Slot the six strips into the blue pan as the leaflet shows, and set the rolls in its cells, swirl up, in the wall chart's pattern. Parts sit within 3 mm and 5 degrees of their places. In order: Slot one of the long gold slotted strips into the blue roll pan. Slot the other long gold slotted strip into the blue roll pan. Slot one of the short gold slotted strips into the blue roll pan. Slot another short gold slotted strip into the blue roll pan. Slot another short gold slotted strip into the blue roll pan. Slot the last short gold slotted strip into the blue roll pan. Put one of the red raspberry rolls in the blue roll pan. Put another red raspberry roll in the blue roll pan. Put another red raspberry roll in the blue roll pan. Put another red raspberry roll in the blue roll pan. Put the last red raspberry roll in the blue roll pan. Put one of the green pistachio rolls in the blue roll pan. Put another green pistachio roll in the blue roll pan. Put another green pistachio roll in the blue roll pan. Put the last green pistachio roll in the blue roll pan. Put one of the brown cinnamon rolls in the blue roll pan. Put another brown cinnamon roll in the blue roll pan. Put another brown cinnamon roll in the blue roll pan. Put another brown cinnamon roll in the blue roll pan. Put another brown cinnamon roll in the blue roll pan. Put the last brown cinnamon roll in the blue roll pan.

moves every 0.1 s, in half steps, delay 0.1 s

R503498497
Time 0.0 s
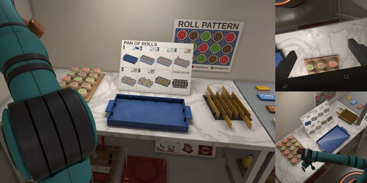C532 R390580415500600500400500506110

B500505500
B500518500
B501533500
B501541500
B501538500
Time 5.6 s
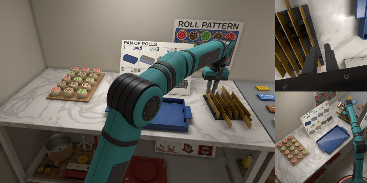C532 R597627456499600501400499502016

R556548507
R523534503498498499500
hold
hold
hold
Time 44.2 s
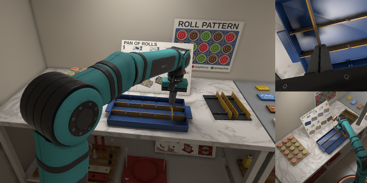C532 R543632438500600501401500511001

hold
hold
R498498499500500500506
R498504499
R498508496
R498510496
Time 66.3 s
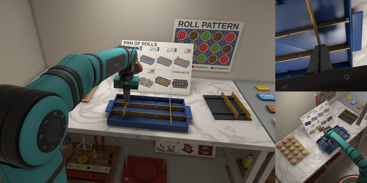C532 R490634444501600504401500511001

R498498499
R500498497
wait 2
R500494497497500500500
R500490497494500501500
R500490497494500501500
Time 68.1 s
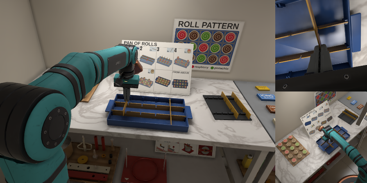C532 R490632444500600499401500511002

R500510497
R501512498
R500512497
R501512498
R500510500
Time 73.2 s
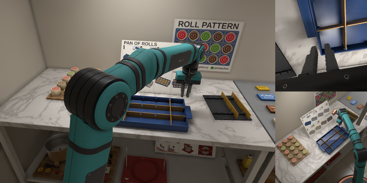C532 R564630452499600502400499506016

R623496511
R626498511498498499500
R626498511498498499500
R626498511
R624496509498496499500
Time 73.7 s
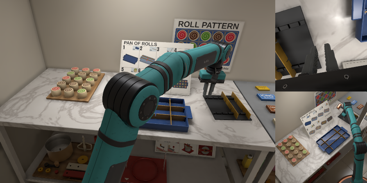C532 R593630456499600501400499503016

R622498510
R619506510
R609516509498498499500
R577532507
R541544503
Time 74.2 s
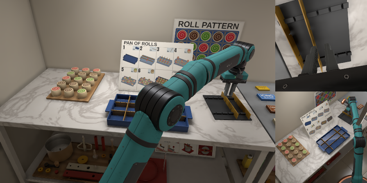C532 R621632459500600500400500501016

R513532500
R501514498
hold
hold
hold
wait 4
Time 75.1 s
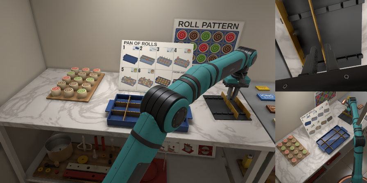C532 R624638460500600500400500501016

R497512497
R497528497
R497540497
R498538499
R498522499
hold
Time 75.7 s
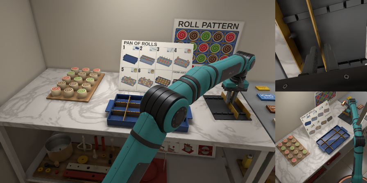C532 R624644460500600500400500501016

hold
hold
R498498499500500500484
hold
hold
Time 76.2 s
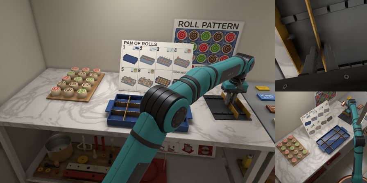C532 R624646460500600500400500501016

hold
hold
hold
hold
hold
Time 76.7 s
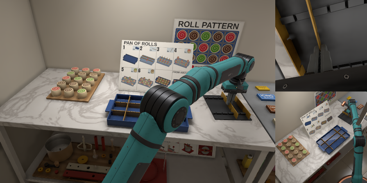C532 R624646460500600500400500501002

R498480499
R497450497
R488420495
R468404492
R438416487501502498500
R407446483
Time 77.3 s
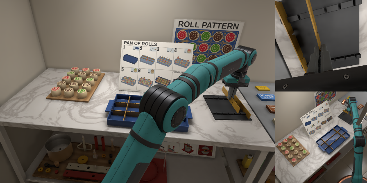C532 R622635459500600500400500501002

R386474478503502500500
R379492478502504501500
R377496476502504501500
R379498478502504501500
R376496478503502500500
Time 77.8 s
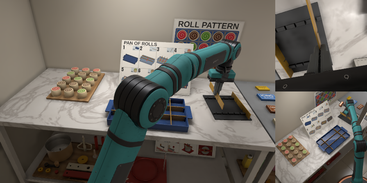C532 R599628455500600501400500504002

R376496478503504500500
R376494478
R377496476502504501500
R379496478
R377496476502504501500
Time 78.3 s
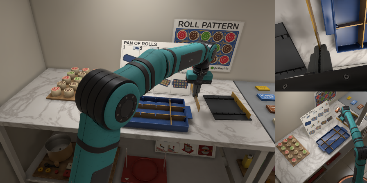C532 R571628449501600502400501506002

R379496478502504501500
R379496478503504500500
R379496478
R377498476502504501500
R390506479
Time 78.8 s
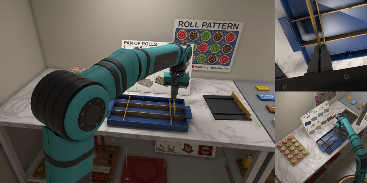C532 R543628444501600504400501509002

R412518484502502501500
R444524490
R471522494
R490514497
hold
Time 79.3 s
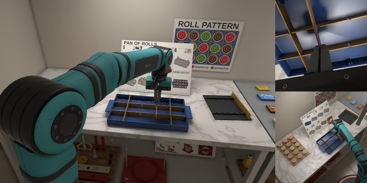C532 R526632440501600505401500510002

R498500499
hold
hold
R498498499500500500506
R497504500
R497508500
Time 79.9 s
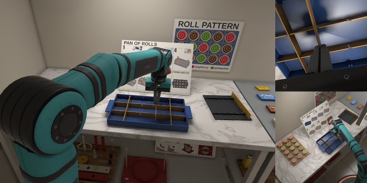C532 R525633440501600505401500510002

R498510499
R500510497
R500510497
R500510497
R500510497
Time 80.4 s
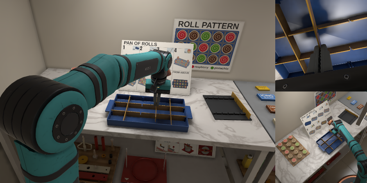C532 R525636441500600504401500510002

R498510496
R497508497
R494504498
R493502499
hold
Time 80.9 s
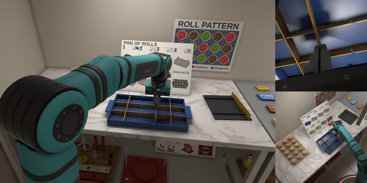C532 R525639440500600504401500510002

R496504499
R498506499
R498510499
R501506498
R503504497
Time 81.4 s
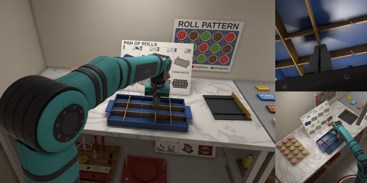C532 R525641440501600504401500510002

R503502497
R503502497500502500500
R500506497
R497508497497500500500
R496510499496500499500
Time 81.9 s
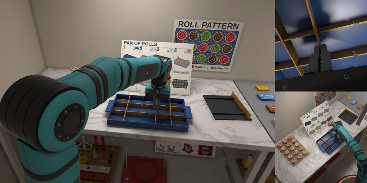C532 R526642440500600505401500511002

R496510499494500501506
R497510500
R498510499496500502500
R498512499497500500500
R498512499
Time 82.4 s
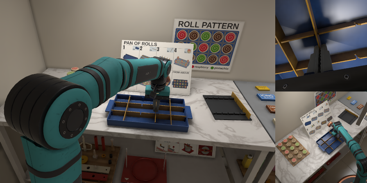C532 R525645441500600501401500511002

hold
R498502499
hold
hold
R498500499500500500514
R498498499
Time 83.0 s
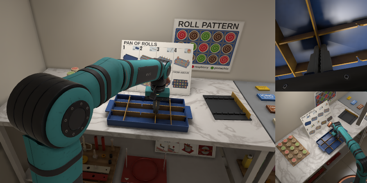C532 R525646441500600500401500511002

hold
R497490497
R497464497
R501434498
R522412502
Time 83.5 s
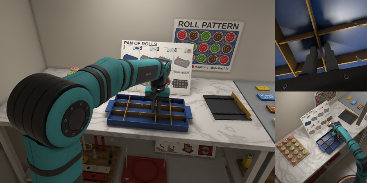C532 R525645441500600500401500511016

R547412505500498500500
R584440512
R609470515
R627492516500498500500
R631498517498496499500
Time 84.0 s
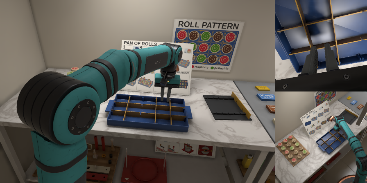C532 R538630443500600500400500510016

R629498516
R629498516500496497500
R628498518501496498500
R628498518
R628498518500496500500
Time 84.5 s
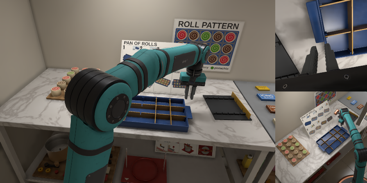C532 R568630448500600500400500507016

R627498516
R628498518500496497500
R629498516
R628496518500496497500
R629496516
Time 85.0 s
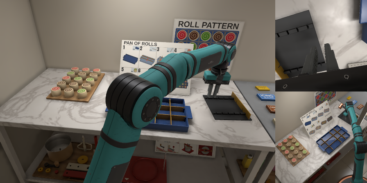C532 R598630453500600500400500504016

R627498516500496500500
R627500516
R621506517
R612514515501498498500
R581532512
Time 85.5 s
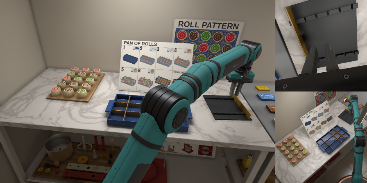C532 R628630457499600500400499502016

R547544505
R516534503498498499500
hold
hold
hold
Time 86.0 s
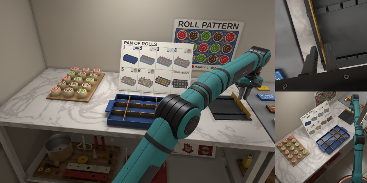C532 R639638460500600500400500501016

R498514499
R498532499
R497542497
R497538497
R497522497
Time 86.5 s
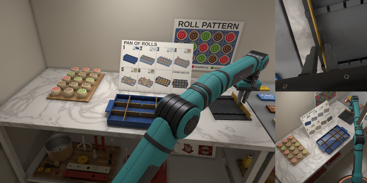C532 R639644459500600500400500501016

hold
hold
hold
R498496499500500500484
hold
hold
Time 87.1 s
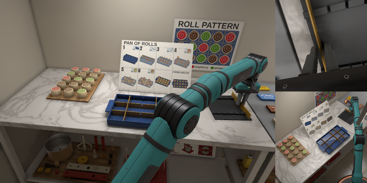C532 R639646459500600500400500501006

hold
R497478497
R497446497
R484416497
R461404494503502500500
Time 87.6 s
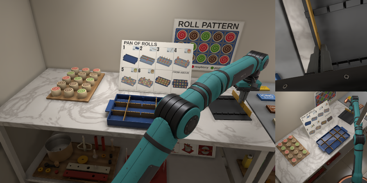C532 R639641459500600500400500501002

R427420491
R395448486
R376478483500502500500
R369492483
R368496484503504500500
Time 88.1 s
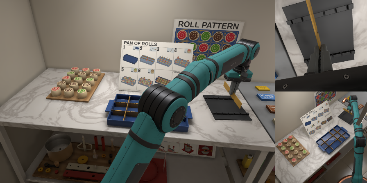C532 R619628457500600501400500502002

R368496484
R368496484503504500500
R371496484
R369496486502502501500
R369496483502502501500
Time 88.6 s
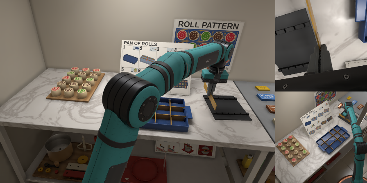C532 R590629453501600502400501505002

R368494484502504501500
R368496484
R368496484502502501500
R369496483502502501500
R369494483
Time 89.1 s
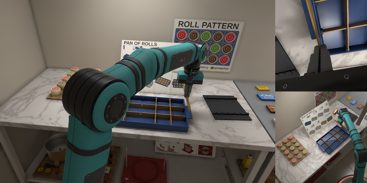C532 R560629449501600503400500507002

R371496484502504501500
R368496484
R368498484503504500500
R368496484
R369496486
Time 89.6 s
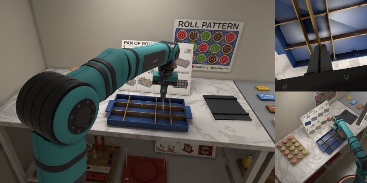C532 R530628445501600504400501509002

R381504484502502501500
R401518488
R432526491
R464524496
R488516498
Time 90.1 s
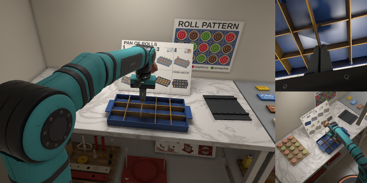C532 R508632442501600505401501510002

hold
hold
hold
R498498499500502500506
R498502499
R498506499
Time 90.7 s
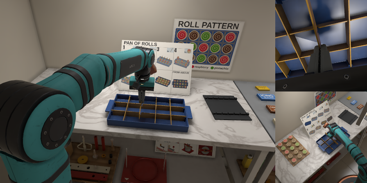C532 R507634442501600505401500511002

R498510499
R500510497
R500510497
R500510497
R500512497
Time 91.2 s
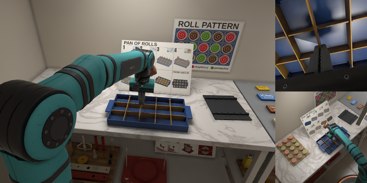C532 R508636442501600505401500511002

R500512497
R498508499
R496504499
R494502498
R494502498
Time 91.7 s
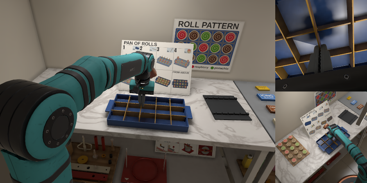C532 R507639442501600505401500511002

R494504498
R497506497
R498510499
R501508498
R503506497
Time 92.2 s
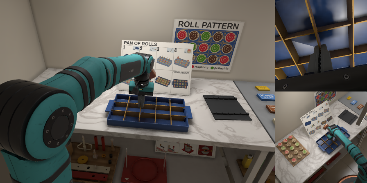C532 R507640442501600505401500511002

R504502498
R504502498
R503504497
R498506499497500500500
R496508499
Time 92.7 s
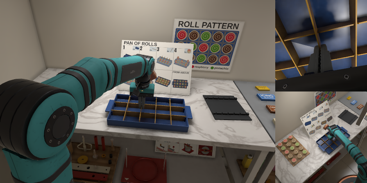C532 R508642442500600505401500511002

R496512499494500501500
R497510497
R498510499494500501500
R498510499
R498510499
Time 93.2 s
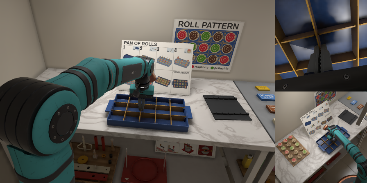C532 R507645442500600501401500511002

R498508499
R498504499
hold
hold
R498500499500500500540
R498500499500500500540
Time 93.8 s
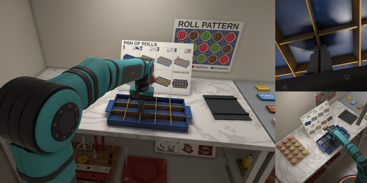C532 R507646442500600500401500511002

R498498499500500500540
R498492499500500500530
R498466499
R497438500500498500500
R484414507500492500500
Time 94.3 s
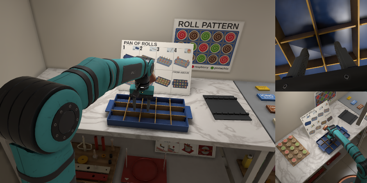C532 R507644443500600500401500511055

R469414516500482500500
R449440530500470500500
R437470539500462500500
R427494544500458500500
R427500544500458500500
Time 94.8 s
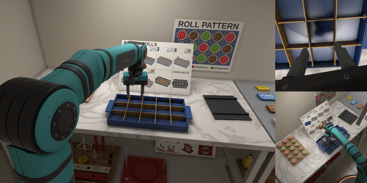C532 R498630448500600500400500491055

R427502544502458501500
R427500544502458501500
R427500544502458501500
R427500544500458500500
R427502544500458500500
